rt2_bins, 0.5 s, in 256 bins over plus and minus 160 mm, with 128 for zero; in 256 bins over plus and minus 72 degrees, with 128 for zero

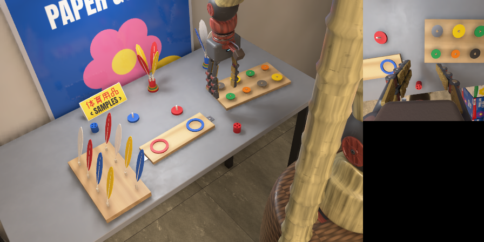R 583 46 102, 0 -1 -100, 18 -98 1, 64. Base. Camera -275 441 873, 69 -20 -70, -34 -94 -7

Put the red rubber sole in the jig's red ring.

0 162 226 108 128 128 137 150 128 128 128
